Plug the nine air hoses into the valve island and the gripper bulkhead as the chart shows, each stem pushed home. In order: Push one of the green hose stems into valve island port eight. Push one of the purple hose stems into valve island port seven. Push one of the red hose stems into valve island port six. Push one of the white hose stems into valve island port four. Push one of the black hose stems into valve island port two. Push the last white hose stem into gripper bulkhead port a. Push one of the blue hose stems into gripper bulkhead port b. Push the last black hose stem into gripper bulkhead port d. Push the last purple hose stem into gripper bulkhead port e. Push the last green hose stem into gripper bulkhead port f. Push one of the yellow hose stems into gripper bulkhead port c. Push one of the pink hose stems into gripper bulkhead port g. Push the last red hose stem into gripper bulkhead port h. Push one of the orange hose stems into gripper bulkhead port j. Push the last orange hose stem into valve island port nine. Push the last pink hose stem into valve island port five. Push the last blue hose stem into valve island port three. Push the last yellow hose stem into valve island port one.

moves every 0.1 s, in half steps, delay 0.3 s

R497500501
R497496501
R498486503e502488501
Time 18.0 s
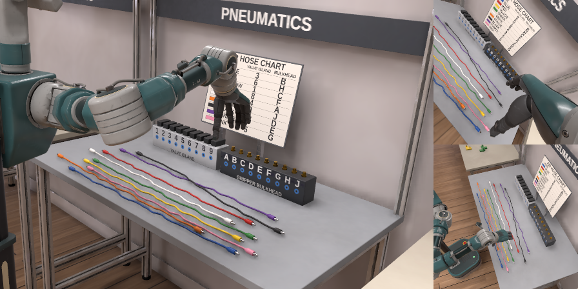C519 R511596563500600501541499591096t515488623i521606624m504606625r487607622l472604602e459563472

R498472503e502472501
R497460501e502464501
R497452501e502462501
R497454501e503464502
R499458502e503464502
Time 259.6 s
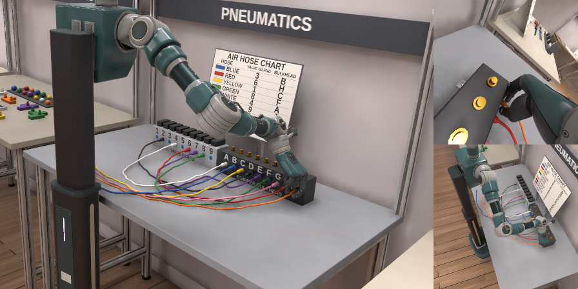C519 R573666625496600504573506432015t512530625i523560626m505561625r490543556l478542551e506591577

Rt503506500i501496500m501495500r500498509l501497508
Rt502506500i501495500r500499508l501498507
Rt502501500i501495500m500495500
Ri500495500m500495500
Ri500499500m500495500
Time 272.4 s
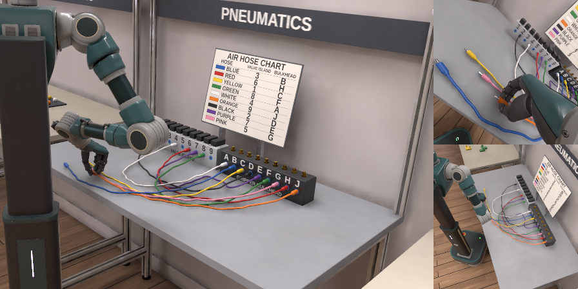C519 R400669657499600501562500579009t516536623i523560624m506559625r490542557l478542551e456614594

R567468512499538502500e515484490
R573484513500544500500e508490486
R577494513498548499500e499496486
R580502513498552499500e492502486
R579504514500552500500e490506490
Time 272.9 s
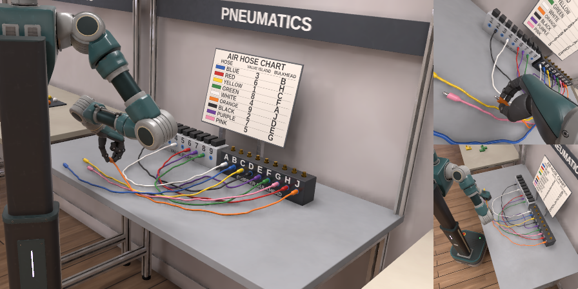C519 R416658660498600500581501559009t516536623i523560624m506559625r490542556l478542551e462609593

R579502514500552500500e488508493
R579502514498552499500e484512500
R579502514498550499500e483514506
R579502514500550500500e483516511
R579502514500552500500e484518516
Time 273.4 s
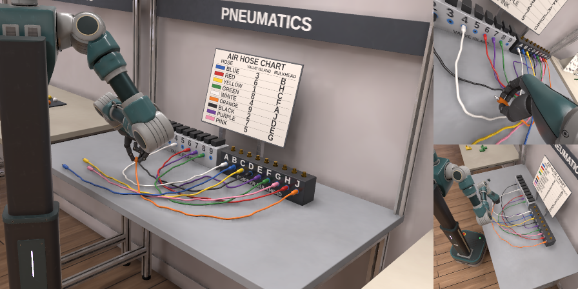C519 R439658664497600500599503515009t516536623i523560624m506559625r490542556l478542551e460609589

R580502513500552500500e486518524
R579502514500550500500t500513496i499494499m500492497r500501500e515500536
R579502514500550500500e567460549
R580502517501552498500e582444555
R580502521501552498500e558456555
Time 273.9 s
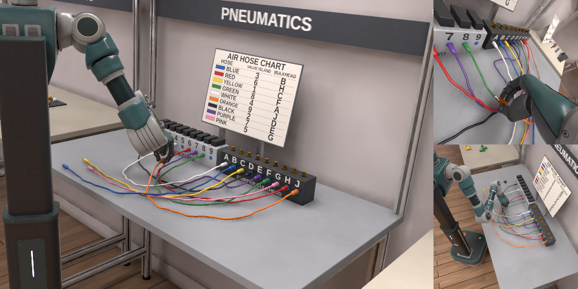C519 R461659668495600502594505467009t516536623i523560625m506559625r490542556l478542551e455614593

R571504533500536500500e531476552
R563508542500516500500e516488550
R560512552500506500500e510492556
R557514557502504501500e504492562
R549514552e502494558
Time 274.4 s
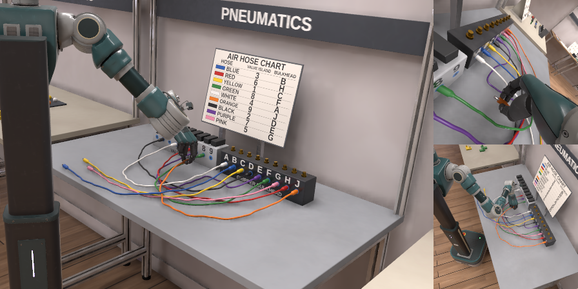C519 R482661675496600503573505432009t515536624i523560625m507559625r490543556l478542551e469605607

R537510541501502498500e499494547
R520504522
hold
hold
Rt501514495m499491496
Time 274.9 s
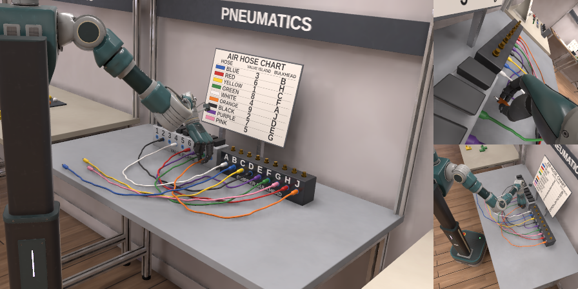C519 R495665689496600504571506430009t515536624i523560625m507559625r490543556l478542551e470603622

hold
hold
hold
hold
R503498506500494500500
R508500514500490500500
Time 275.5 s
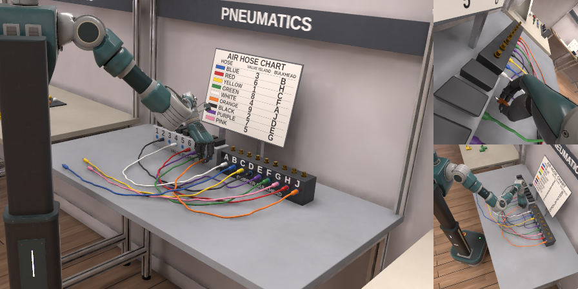C519 R496665689496600504571506430009t515536623i523560625m507559625r490543556l478542551e470603623

R510500515500492500500
R509500509
R507498508
R506496506
R503496502
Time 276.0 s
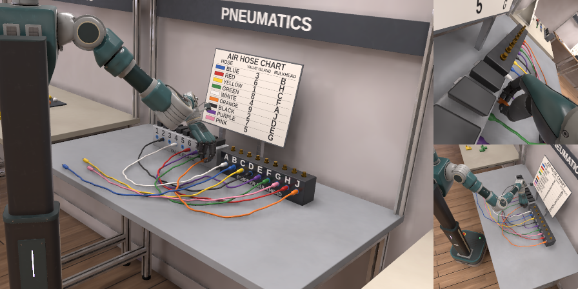C519 R497665692496600503574506434009t515536623i523560625m507559625r490543556l478542551e470602624

hold
hold
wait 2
R499498497
hold
Rt503514495m499491495
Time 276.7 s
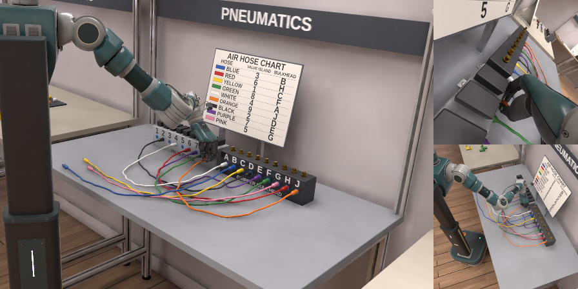C519 R499665693496600504575506434009t515536623i523559625m507559625r490543556l478542551e470601626

hold
hold
R505498507504506497500t503521492i499492497m499489494
R509498517507512495500t503522491i499491497m499488494
R507496516t504523491i499491497m499487494
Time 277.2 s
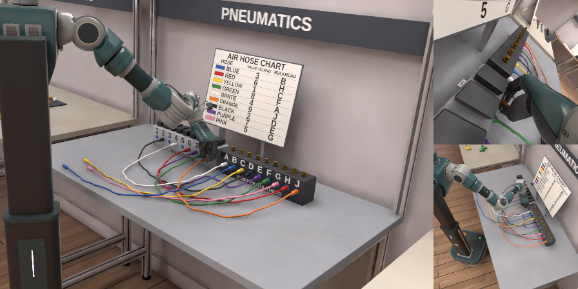C519 R499665693496600504575506434008t515536624i523559625m506559624r490543556l478542551e470601626

hold
hold
hold
R503498499499496502500t503512496i499495498m501493497
R501500494495494504500t501500500i500501500m500499500
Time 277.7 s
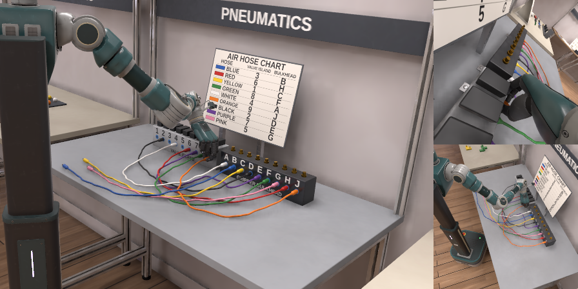C519 R500665695498600506571506430008t514536623i523559625m505559625r490543556l478542551e469602628

R495502488t500499500m500501500
R490504485t500499500i500502500m499502500
R489504487t499499499i500502500
R493500492
hold
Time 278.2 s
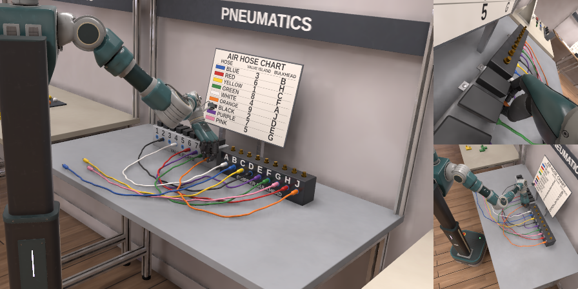C519 R499665694496600504573506432011t514534624i524560625m505560625r490543556l478542551e470602628

hold
Rt501500501i500498500m502498500r500497510l501497508
Rt502502501i500496500m502496500
Rm501496500
Rt501499500i500496500m500495500
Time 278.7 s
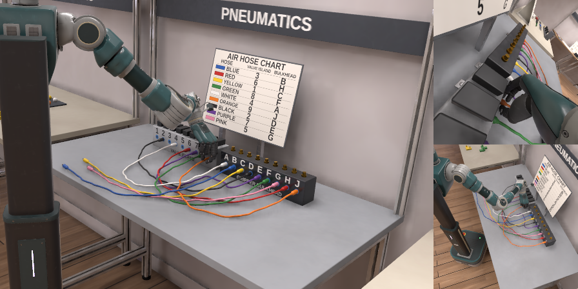C519 R499666692496600504573506432014t513532623i523562625m505561625r490543557l478542552e470602626

Ri500501500m500495500
Rt500502500i500499500m500500499
Rt502518495i499493498m500495497r500500498l500501499
Rt504532487i497486494m499489493r500500497l500500497
Rt505535484i497483493m499484492l501500497
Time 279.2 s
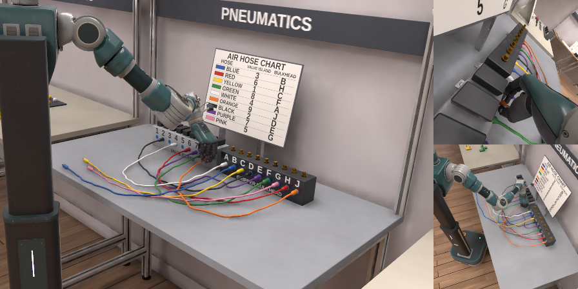C519 R499666692496600504573506432011t515531624i524559625m506555626r490540566l479539559e470602626

Rt505534483i497483492m498484491r500500497l501501497
R501496503t505534483i497482492r500500497
R505494512501504498500t505539479i495480491m495482490l500500498
R509492521501508498500m495481490r500500497l500500498
R511492529503508499500l500500498
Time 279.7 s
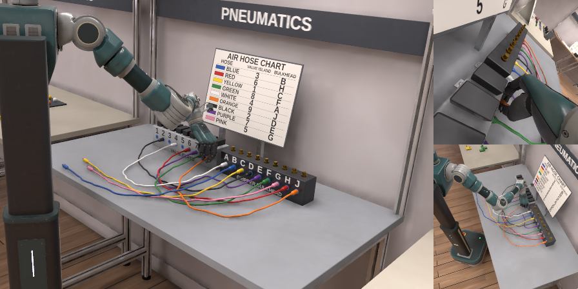C519 R498666692495600504573506431007t516535624i525557625m510556625r490540562l479540556e470602626

R513490535503508499500i492481492m498480489r500501497l500501498
R512490532
hold
Rt511538481i502477490m499478488r500501499l500501499
R503492515
